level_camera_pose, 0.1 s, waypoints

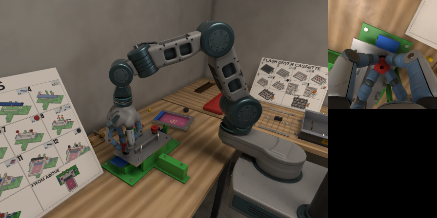R -115 442 600, 1 100 0, -52 0 85, 24, tips 0 -23 157, 22 0 157, 0 20 157, -21 0 157. Base. Camera 551, 2 44 90, 100 -5 0
R471611400501600500448500585024t500500500i500500500m500500500r500500500 B500500500

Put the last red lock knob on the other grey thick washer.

R471611400501600500453501588010t500509496i487499494m498485493r515499493
